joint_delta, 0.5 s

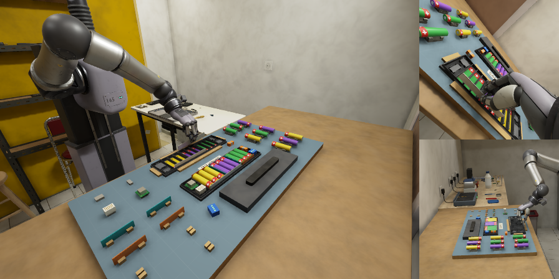R joints 117 11 57 117 -120 -72 126, 453 51 54, 9 2 -100, 98 -19 9, 0, tips 13 34 104, 20 44 105, 5 45 104, -8 36 47. Torso joints 748. Base. Camera 848 -435 350, -49 75 -44, 85 53 -4

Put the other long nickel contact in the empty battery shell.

R490495491497485504511500t501512495i498493497m499495497r500500500 B500500500
